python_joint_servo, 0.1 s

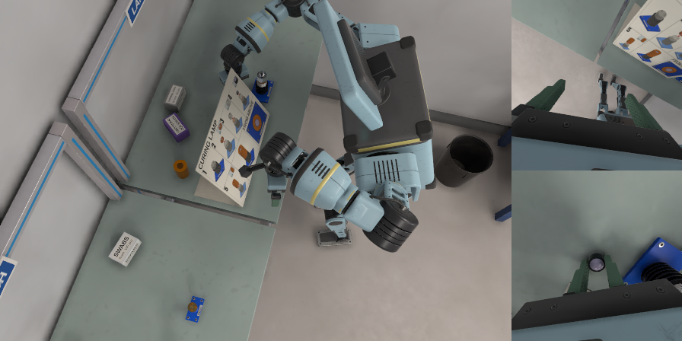R joints 117 49 -114 91 -86 69 105, 527 -313 20, 0 1 -100, -89 -45 0, 29. L joints 8 140 39 105 140 -90 39, 392 272 399, 0 0 -100, 0 -100 0, 110. Torso joints 443. Base. Camera 448 722 1521, 0 -40 -92, -100 1 0
right.servo_j([2.044, 0.849, -1.996, 1.596, -1.509, 1.201, 1.828])
right.gripper.move(0.029)
left.servo_j([0.140, 2.448, 0.681, 1.824, 2.450, -1.574, 0.680])
left.gripper.move(0.110)
torso.move(0.443)
base.move(0.000, 0.000, 0.000)

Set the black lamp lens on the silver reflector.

right.servo_j([2.078, 0.865, -1.982, 1.619, -1.494, 1.240, 1.832])
right.gripper.move(0.022)
left.servo_j([0.141, 2.447, 0.681, 1.825, 2.450, -1.574, 0.680])
